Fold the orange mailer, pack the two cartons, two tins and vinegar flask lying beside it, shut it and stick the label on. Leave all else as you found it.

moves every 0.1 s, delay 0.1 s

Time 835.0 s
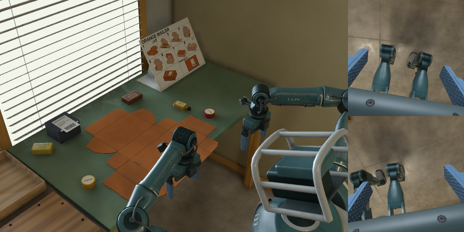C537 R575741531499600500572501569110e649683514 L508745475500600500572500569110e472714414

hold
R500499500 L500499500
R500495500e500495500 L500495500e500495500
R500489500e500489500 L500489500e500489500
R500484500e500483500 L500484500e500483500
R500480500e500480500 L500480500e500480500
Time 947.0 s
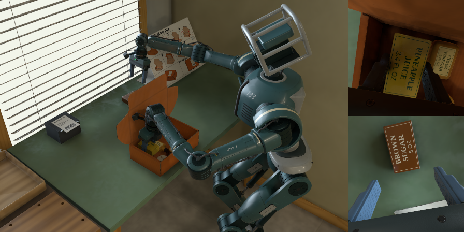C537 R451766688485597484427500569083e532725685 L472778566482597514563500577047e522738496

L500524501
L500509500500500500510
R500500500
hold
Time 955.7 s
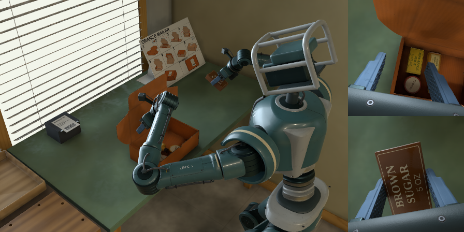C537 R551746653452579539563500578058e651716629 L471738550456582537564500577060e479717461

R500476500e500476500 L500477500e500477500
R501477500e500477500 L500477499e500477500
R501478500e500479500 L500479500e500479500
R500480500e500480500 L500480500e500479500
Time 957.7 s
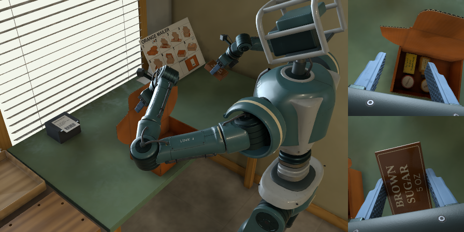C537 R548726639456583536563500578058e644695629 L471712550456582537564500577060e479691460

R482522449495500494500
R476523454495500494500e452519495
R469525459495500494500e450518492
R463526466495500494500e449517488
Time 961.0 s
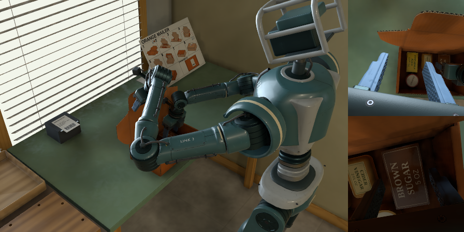C537 R495782594482597514563500577068e578717599 L468712551462584539573502568054e479690458

R516443512500485500500 L478506504491535499500
R522447517500477499500 L480510504491536499500
R527452521500471499500 L481514503491536499500
R530453524500467499500 L481516502490536499500
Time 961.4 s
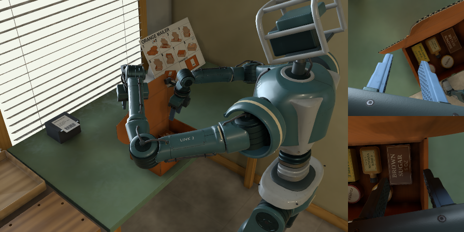C537 R501755598479597510546500589048e585709611 L457715553487591540598507516040e479688460

R532455526500466499500 L481517501490536500500
R531456526500465499500 L482519501491535500500
R526459527500463499500 L482520500491535500500
R517463527500462498500 L483519500491533500500
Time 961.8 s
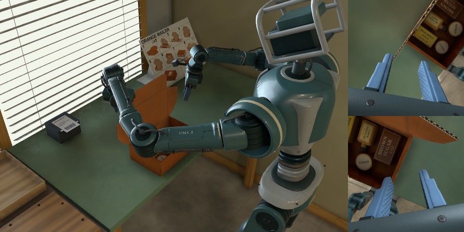C537 R512738607477597501506500600041e598700623 L450721553505595531595504470040e478687472

R498476526500462498500 L489512500494521500500
R479489524500462499500
R468500519500467499500
R463506516500472500500
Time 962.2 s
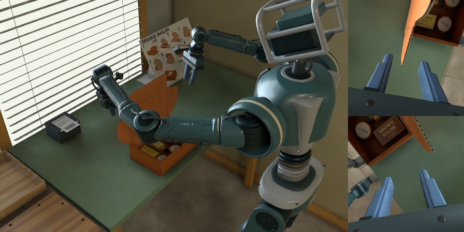C537 R516726618481597489453501588041e596692625 L445727554516597517578499437040e480685484

R466508514500478500500
R479505508501487500500
hold
hold
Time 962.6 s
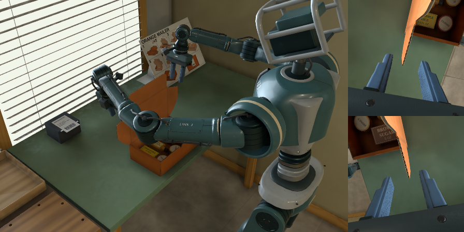C537 R502728624487597481423502563041e581687617 L445727553515597517578499437040e480685484

hold
hold
R499503500500500500495 L500502500500500500496
R498513497 L502513502
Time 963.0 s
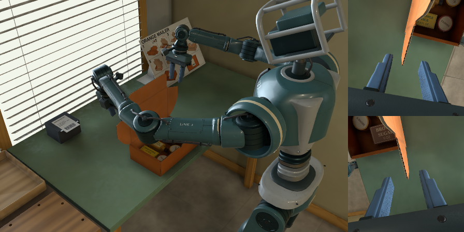C537 R501728624487597482423501563041e580687617 L445727553515597517578499437040e480685484

R496524494 L503524504
R495530493 L504531506500501500500
R495528494 L503529505
R498518496 L502518503
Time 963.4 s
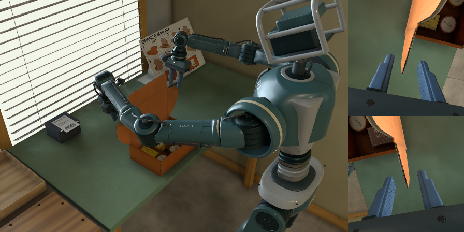C537 R500736622487598482422501563036e580691615 L446736555515597517577499437036e481689484

R499506498500500501500 L501506501
R500500500
R500499501500500500464 L500500500500500500464
hold
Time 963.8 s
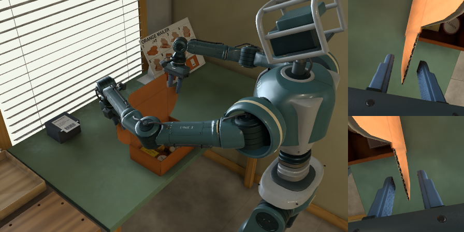C537 R499741621486597482422501563036e580693614 L446740556515597517577499436036e481692485

hold
hold
hold
hold
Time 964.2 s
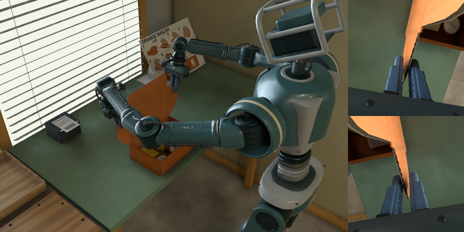C537 R499741622487597482422501563008e579693614 L446740556515597517577499437005e481692485

hold
hold
R504500495501514501500e515505510 L506500497501486501500e497501482
R509500489501528503500e527510517 L511500493501471502500
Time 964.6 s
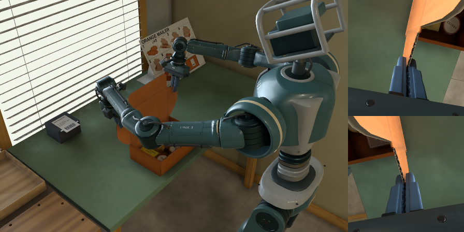C537 R499741622487597482423501563003e579693614 L446740556515597517577499436002e481692485

R512501483502539504500 L518500492502461502500
R512501480501545505500 L521501493503456502500
R510502477501548507500 L524502495505452502500e504519470
R507503475500549508500 L526503497507450502500
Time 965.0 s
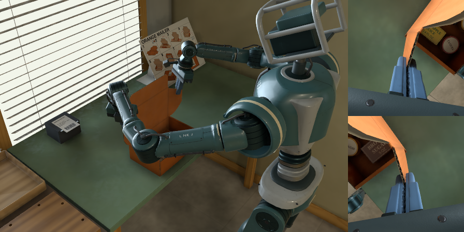C537 R503741617478597493456497590003e591698621 L451741553503597523597503474002e480695469

R503504474500550509500 L525504501508450501500
R500504475499550510500 L524504504509450501500
R499504477499545512500 L522505506511454501500
R499505480500538513500 L520506505512461503500
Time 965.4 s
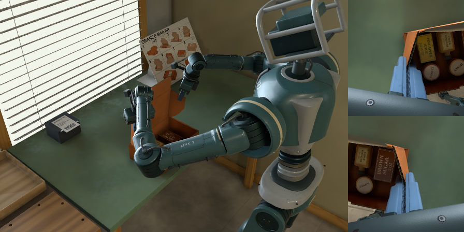C537 R506742606469594517536495593003e593706619 L463742552477594527585505553002e482702463

R504508483504524515500 L517510500513476507500
R509512486508510515500e514516499 L515513493513491511500
R514516487512501517500 L514518488514499516500
R515520487515500519500 L515522487515500518500
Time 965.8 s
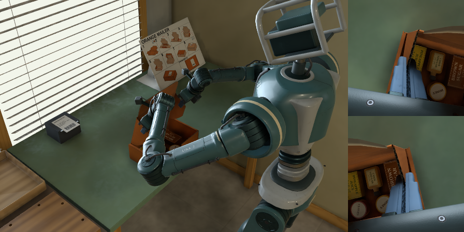C537 R507745600462586533567501574002e594713615 L469745553460586531559499581002e485709460

R515523487515500519500 L514526487515500519500
R513525488515500519500 L513528489515500519500
R511525490514500519500 L511528491514500519500e521521481
R508522492512499517500 L509526493512500516500e519519488
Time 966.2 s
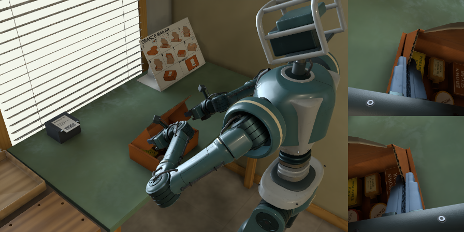C537 R514756594439559553567503574003e605723613 L476754547437558551560496580002e493718446

R505518494510499513500 L506522495509500513500e515516494
R503514496507499509500 L504518497506500509500
R501507497503499505500 L502511498503500505500
hold
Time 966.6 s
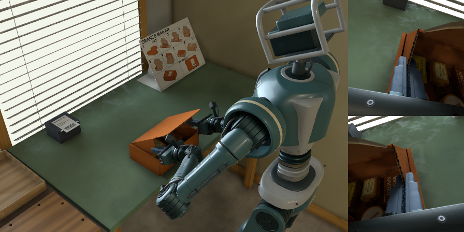C537 R516763592430537561566504575002e609730609 L479762545427537558561495579002e500724442

R499500499 L500504500
R499500499
R499500499500499499520 L500504500498500499520
hold
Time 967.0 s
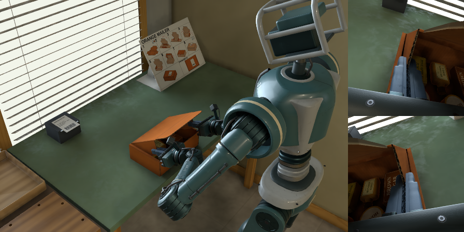C537 R517764592428533561566504575002e610731608 L479763545426533559561495579002e500725442

hold
hold
hold
hold
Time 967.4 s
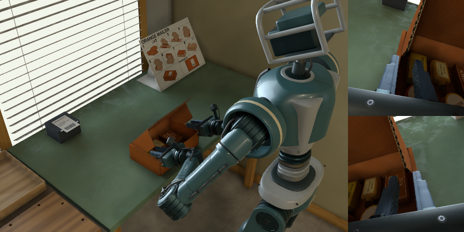C537 R517764591428534561566504575022e610731608 L479764545427534559561495579022e500725442

R501500500 L500500499
R507497496e501498502 L505497495
R513494491 L512494489
R517492488 L517492485
R518493490499500500478 L517489486499500501540
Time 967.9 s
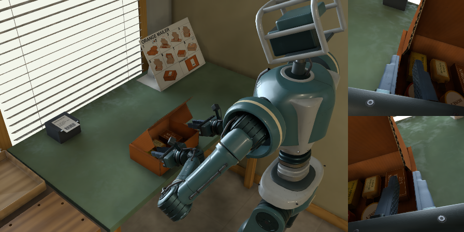C537 R518763590428534560565504576022e610730609 L481763543427535559561495579022e501724441

R517496513492498498500 L512473496493504501540
R516501539484495494500e538469534 L506454508487509500540e481478503
R508505555479494492500e540456540 L503442514483512500540e474471512
R498506555478493492500e532454533 L504441515481513500540e473472518
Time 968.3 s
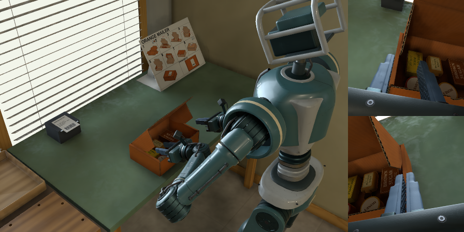C537 R526761594428543554563510577000e620725615 L487751540430540560566503575040e498720438

R485507551477493492500e515460524 L504441514481513501540e474472525
R473508546478493491500e495467517 L505443513482513500540e476471529
R465508536479494492500e478473512 L505447512483512500535e479471532
R462508526480495493500e467477507 L504451511484511500500e481471533
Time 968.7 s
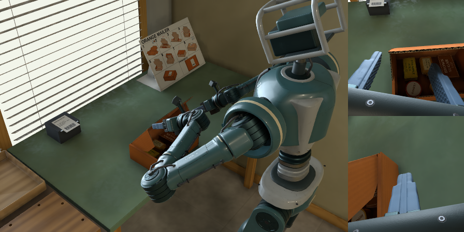C537 R523764614430563533559526577000e627709626 L488730545439553559577520560072e487708447

R459508516482495493500 L504453510484510500500e483469534
R453507507483495494500e451494493 L504452511484510500500
R448508497483495494500e447511481 L505453515482512500500
R450516483487496495500 L508468525477516500500
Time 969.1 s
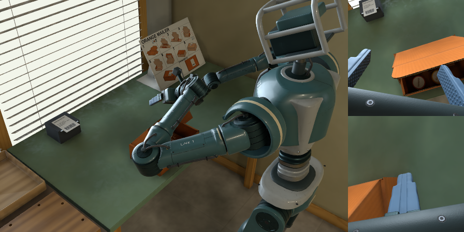C537 R503767625435576506556543571000e610702627 L490706550449568553586534538102e480694462

R456520475492497497500 L511488535474518500500e499459553
R476516481496499499500 L511517539476517500500e504465546
R493507492 L509531535481513501500e507484539
L506526522489507501500e506499525
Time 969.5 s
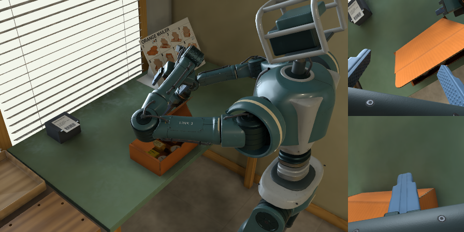C537 R486773618438578492555550567000e591707616 L494701563460584537591542504102e479679482

L502511508497502500500
R500499499
hold
hold
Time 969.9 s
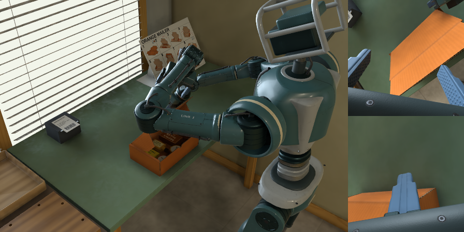C537 R486773617438578492555550567000e591708616 L495707569462587531590542494102e480679489

hold
hold
R501501500 L500500500
L500500501
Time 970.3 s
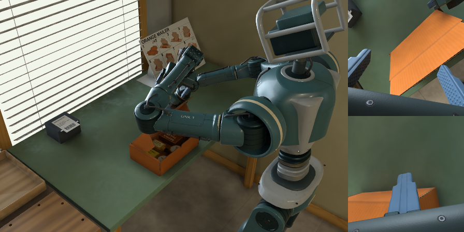C537 R486773617438578492555550566000e591708616 L495707569462587532590542494102e480679488

hold
hold
R500500499 L500501500
R502501493 L499509500
R503502488 L499518500
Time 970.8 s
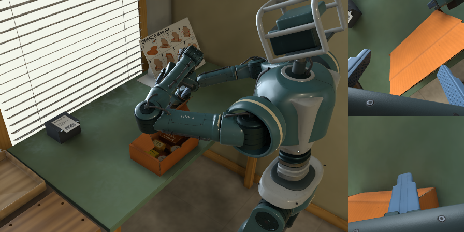C537 R486774617438578492555550566000e591708616 L495707569462587532590542494102e480679489

R503502490 L499522500
R501501496 L499521500500501500500
L499517500
L500513499
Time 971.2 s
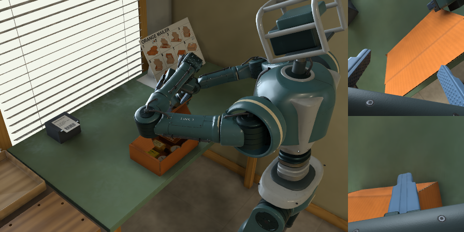C537 R487774614438578492555550567000e592708617 L495715569462587532590542494102e480683487

L503511497
L505515495
L506517494501499501500
L505518495502499503500
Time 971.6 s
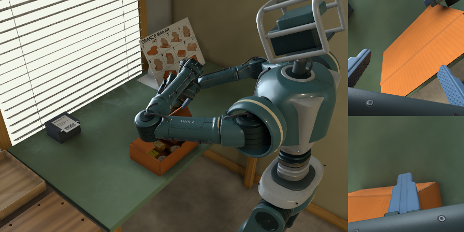C537 R487774614438578493555550567000e592708617 L497720568463587532591542493102e480686486

L504519496503499505500
L502520498504499506500
L501523500505499507500
L500527500505498507500
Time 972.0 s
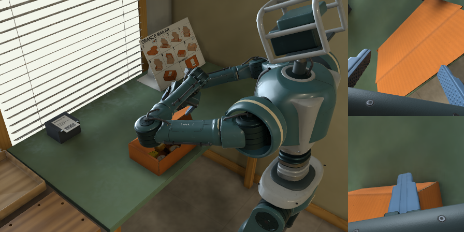C537 R487773614438578493555550567000e592708617 L500725565460585534589544493102e481689484

L498531502505498506500
L497530503503498504500e502513499
L498519502
hold
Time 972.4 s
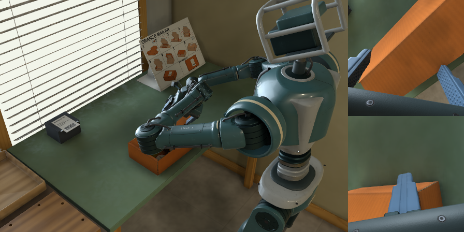C537 R487773615438578493555550567000e593708617 L501737564455581538587550495102e481695482

hold
hold
L495503504501500501500
L492507506501502500500
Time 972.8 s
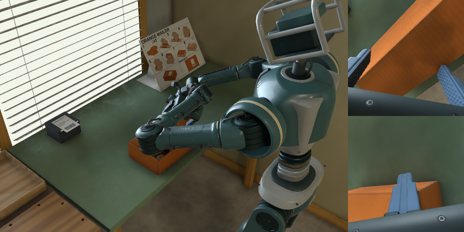C537 R487773615438578493555550567000e593708617 L501738564455580538586551496102e481696482

L492511506499501499500
L492513506498500498495
L493515506495499494500
L493517506492499491489
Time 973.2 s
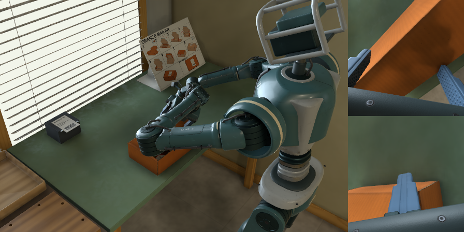C537 R487773615438578493555550567000e593708617 L499742566457582538587549493099e482697482

L496520506491500491500
L497521505493500492496
L497522504495499494500
L496522505496499496500
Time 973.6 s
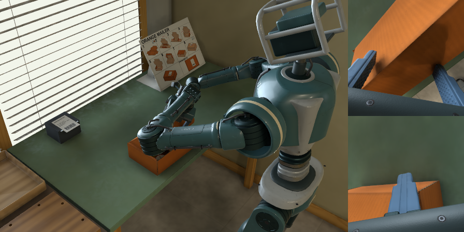C537 R487773614438578493555550567000e592708617 L498749568468591528593536488087e483698484

L495522505
L496519504
L496518503
L496518502500500499503
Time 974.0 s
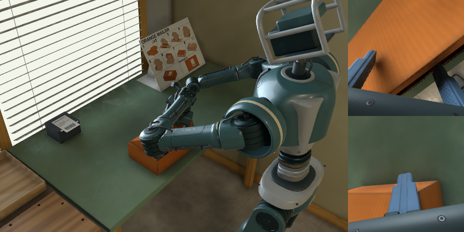C537 R487773614438578493555550567000e592708617 L497757569471593525594532487087e484702486

L497515501501499501500
L500513498502499502510e501503497
L506508496501499500500
L511504494498500497510
